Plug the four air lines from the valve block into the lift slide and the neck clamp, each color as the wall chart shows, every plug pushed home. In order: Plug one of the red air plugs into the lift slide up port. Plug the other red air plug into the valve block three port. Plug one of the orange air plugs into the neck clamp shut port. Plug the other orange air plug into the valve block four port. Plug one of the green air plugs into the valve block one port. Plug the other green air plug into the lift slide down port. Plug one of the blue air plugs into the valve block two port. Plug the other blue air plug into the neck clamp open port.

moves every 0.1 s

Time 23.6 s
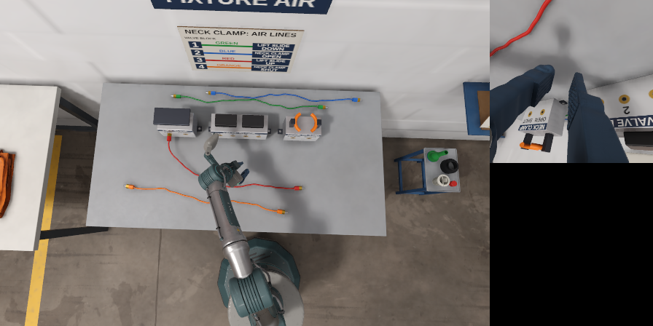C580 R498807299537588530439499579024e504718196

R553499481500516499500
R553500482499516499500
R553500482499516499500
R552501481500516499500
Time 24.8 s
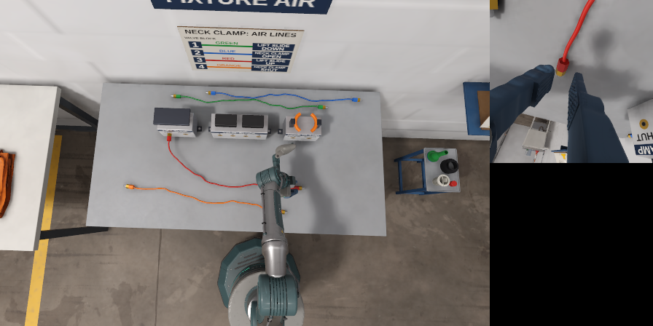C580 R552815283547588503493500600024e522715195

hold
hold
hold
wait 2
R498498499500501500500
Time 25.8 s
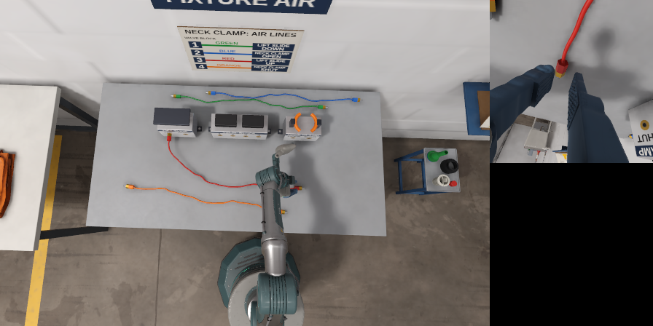C580 R552816283548588503494500600024e522716196

hold
R501500498500500500504
R503504497
R506509497500501500500
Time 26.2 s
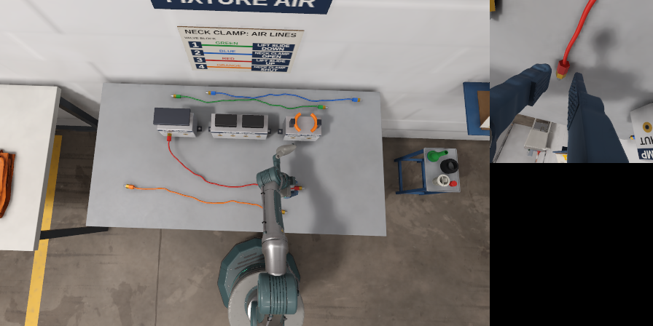C580 R553817282548588503494500600028e522716196

R509514497500502500500
R510516497500502500500
R510515497
R507512498
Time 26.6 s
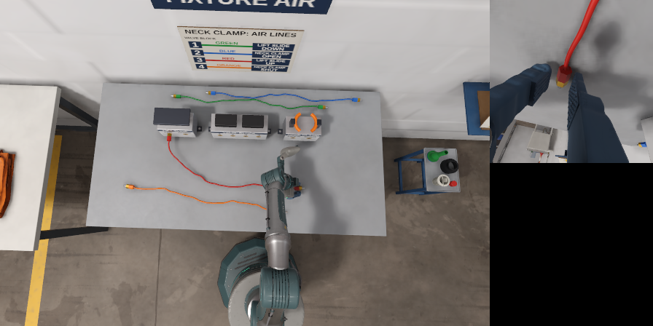C580 R557824282548588501496500600028e523718199

R504507499
R502503499
hold
hold
hold
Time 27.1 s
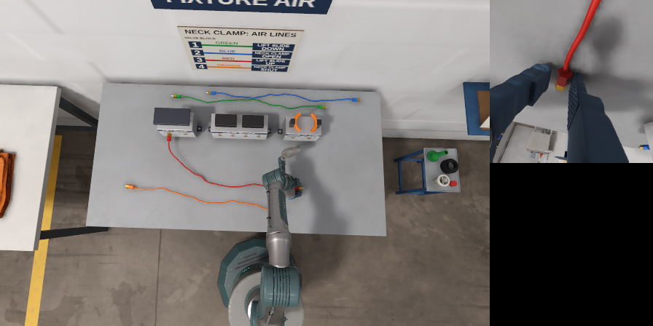C580 R558826282548588502496500600028e524718200

R499499499500500499472
hold
hold
hold
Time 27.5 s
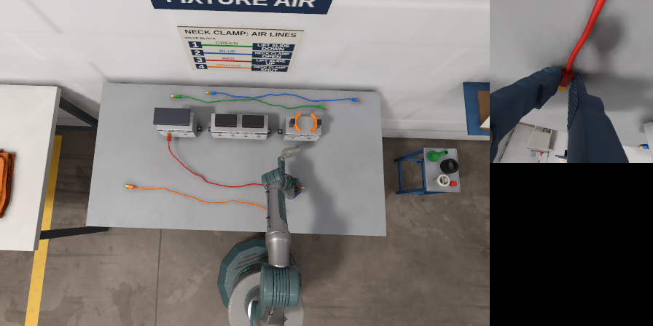C580 R558826282548588502496500600015e524718200

hold
hold
R499496498
R498490498
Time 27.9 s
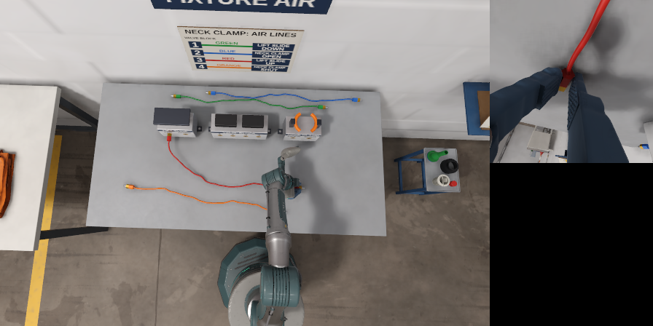C580 R558825282548588501496501600014e524718200

R494482500501498500500
R489474502501493500500
R485471505500487500500
R482474508500484500500
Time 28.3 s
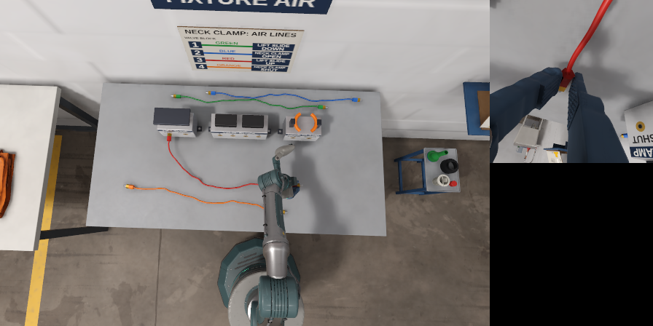C580 R553815283548587508483500598014e522715194

R479481511500483501500
R476485513500482501500
R475488514500481500500
R474491514501481500500
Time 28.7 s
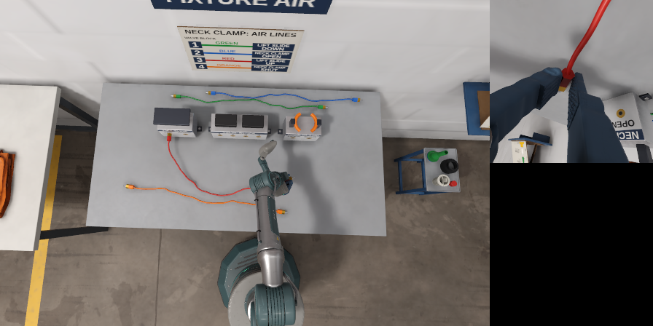C580 R543809290544587521456500590014e520713190

R474493514500482501500
R473495514500482501500
R473496514500482501500
R473497514501482500500
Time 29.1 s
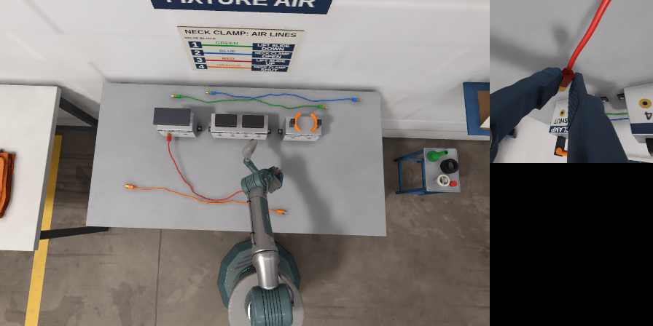C580 R531808296536588532434500575014e518713189

R473498514501482500500
R472499514500482501500
R472499514500481501500
R473500514500481501500
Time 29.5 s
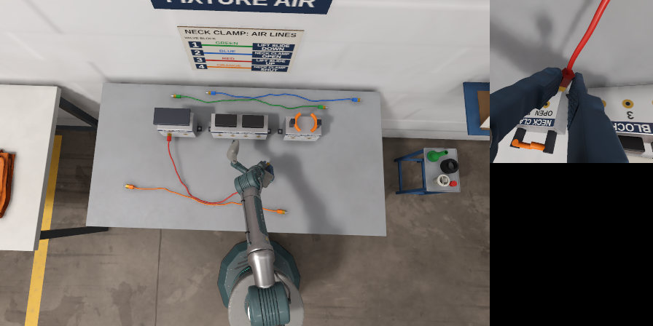C580 R519808302526588540416500553014e516713189

R473501514500482501500
R473501514500482501500
R473502513501482501500
R473504513501482500500
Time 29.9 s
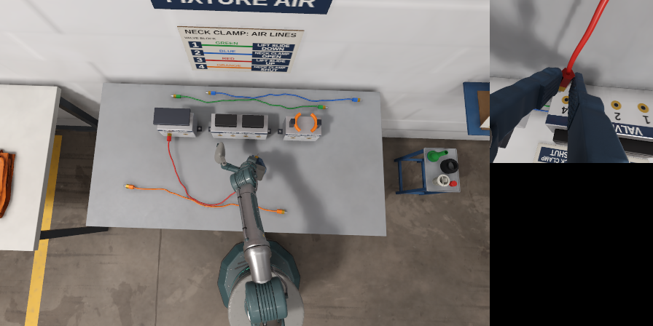C580 R507809309514588546404500529014e514714192

R474506514500482500500
R477507516500482501500
R483508519500484501500
R489509521500487501500
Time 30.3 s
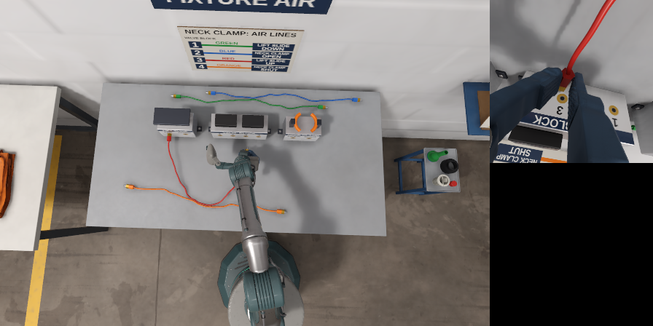C580 R498813317502588547400500504014e513718198

R494508520500492501500
R498505515501497500500
R500502508501499500500
hold
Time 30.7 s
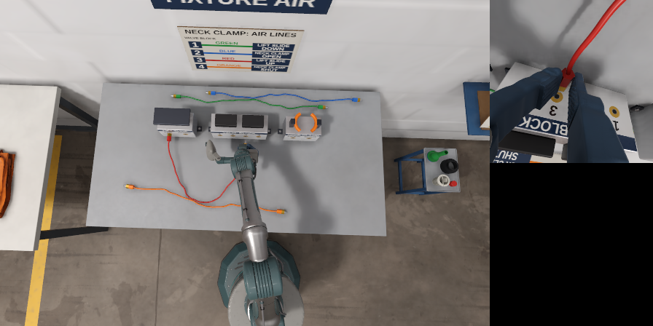C580 R497816322499588548400500499014e513721205

hold
R500498499
hold
R500498500500499500500
R500498503500497500500
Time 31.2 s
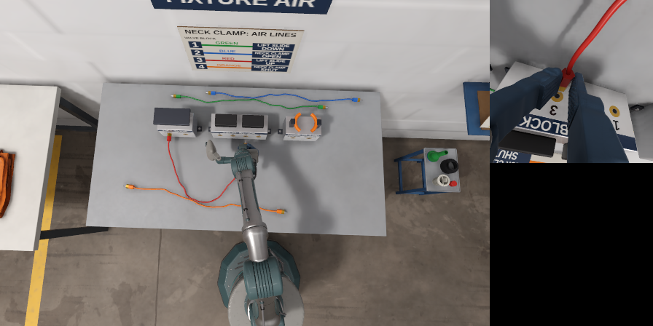C580 R497816323499588548400500498014e513721205

R501498506501496500500
R501498508
R500498507
R500499506
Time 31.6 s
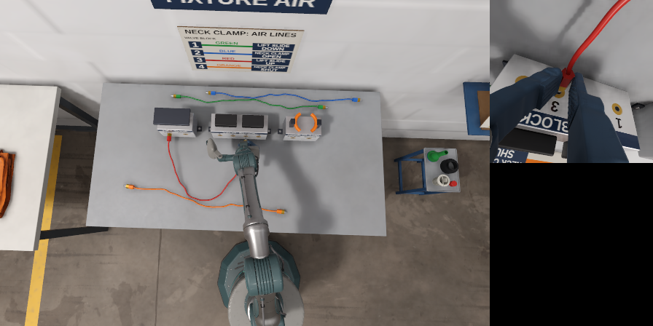C580 R497816326497588548400500495014e513723207

R500498506
R500498507
R500499508
R500499510
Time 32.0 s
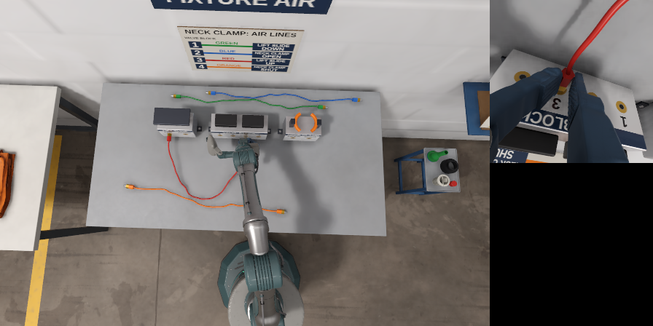C580 R497816329497588548400500495014e513725210

R500498511
R500498511
R500499509
hold
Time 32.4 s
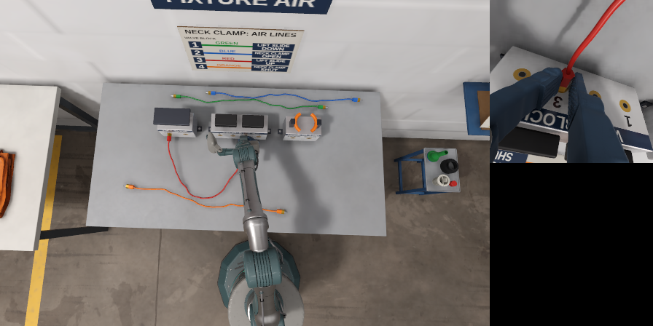C580 R497816330497588547400500495014e513726212

R500498506
R500498502
R500498499
R500498497
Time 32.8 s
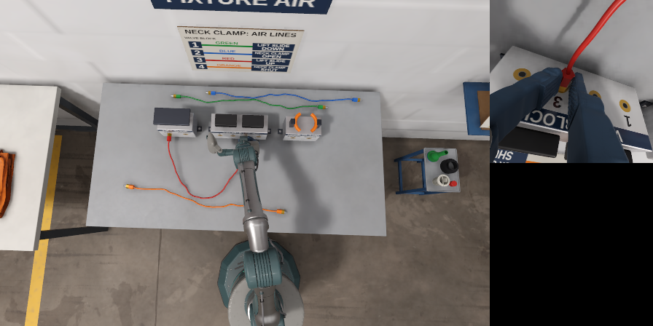C580 R497816330497588548400500495014e513726211

R500498496
hold
hold
R500498498500500500500
hold
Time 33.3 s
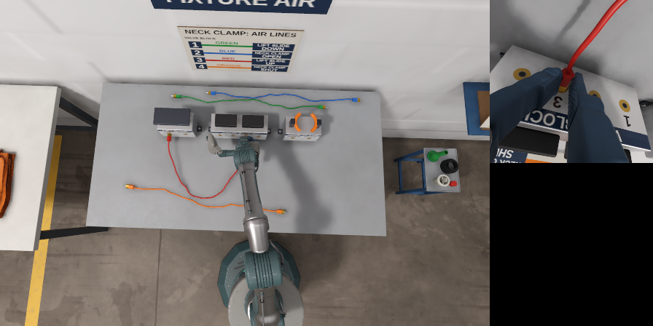C580 R497816330497587549400500494014e513725210

hold
hold
R500498499
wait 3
R500499499500500500510
hold
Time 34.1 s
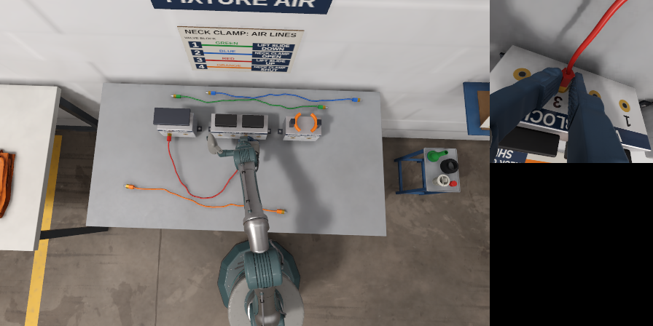C580 R497816330497587548400499494017e513725210

hold
hold
R500498498
R499493494
R499486489500501500500
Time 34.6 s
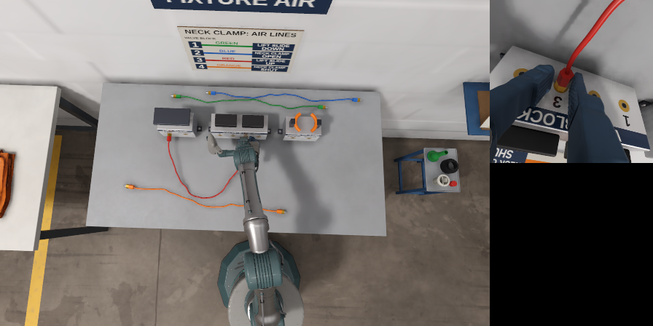C580 R497815330497587548400499494024e513725210

R501479482500505500500
R504477477499510499500
R508482474499514499500
R511490473500517500500
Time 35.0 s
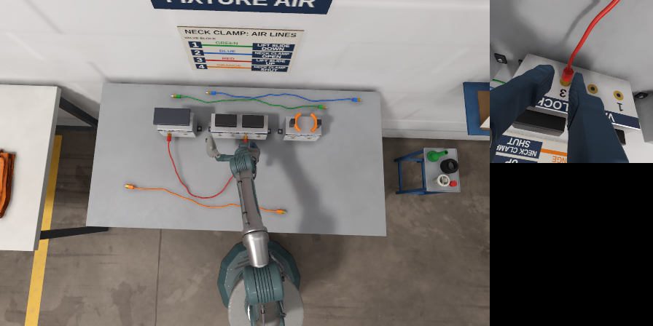C580 R499807321504588548400500508024e513719201

R513496472500518500500
R513498471499518500500
R513499471499518500500
R513499472499518500500
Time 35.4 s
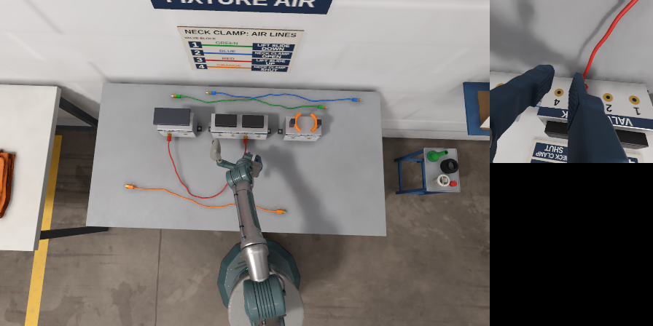C580 R505806309516588545406499534024e513715193

R513499472499518500500
R513499471499518499500
R513499471500518499500
R513499471500518500500
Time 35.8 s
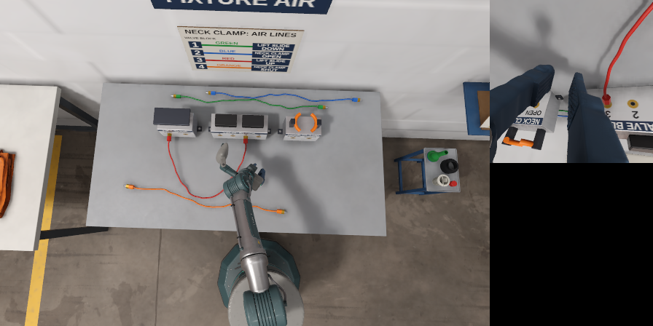C580 R511806297527588539419500558024e513712186

R513499471499518500500
R513499471499518500500
R513499471499518500500
R513500471499518500500
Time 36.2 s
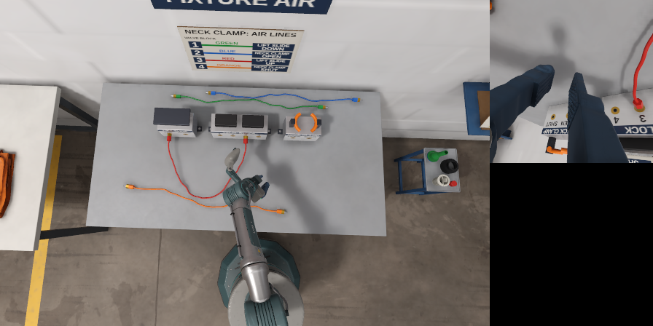C580 R517806285536589530437499578024e514710181

R513500471499518500500
R513500471499518500500
R512500471500518500500
R512501470500518500500
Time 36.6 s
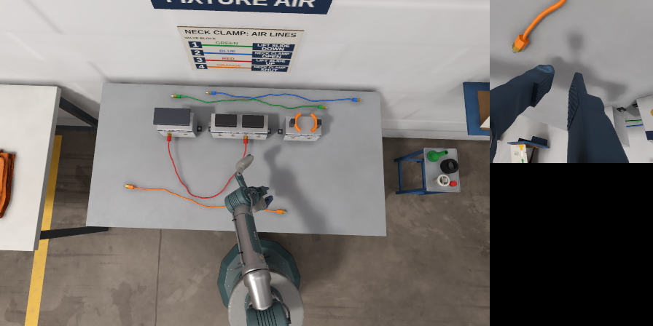C580 R522807273542589519460499592024e515709177

R512502470499518500500
R513504472499518500500
R513507475499518500500
R513510477499517500500
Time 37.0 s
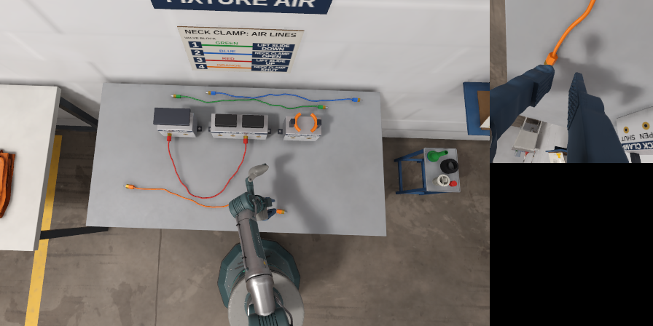C580 R528809261545589506487500599024e517708174

R511512484500514500500
R509513491500512500500
R506510497499508500500
R504505499499504500500
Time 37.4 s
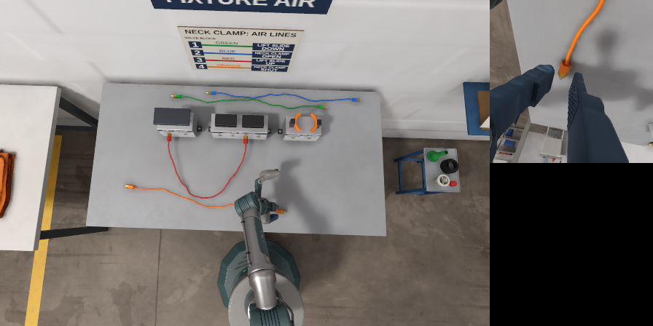C580 R532815257545589498505500600024e517709177

R502501499500502499500
hold
R499499499
hold
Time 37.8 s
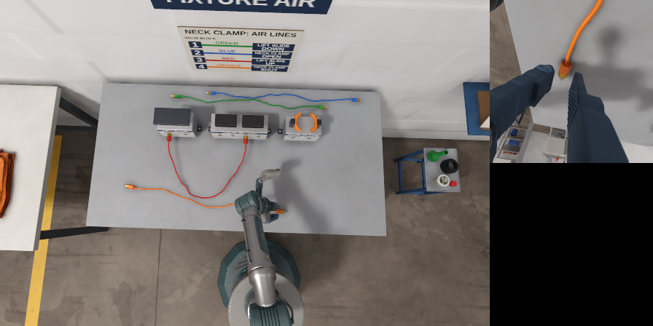C580 R532815257546589497507500600024e517709178

R501500499500500500504
R503503499
R506507499500501501500
R509512498501502501500
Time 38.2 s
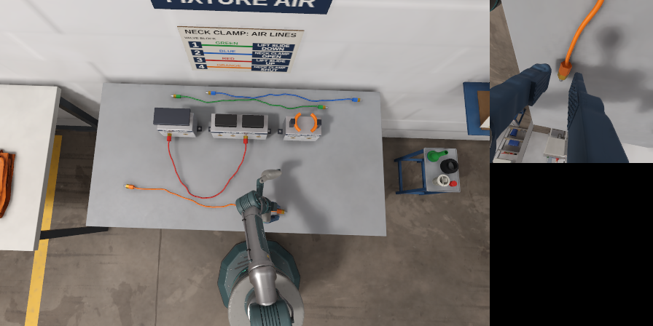C580 R534817257545589496507500600028e517709179

R510516498501502500500
R509517498
R508515498
R506509498
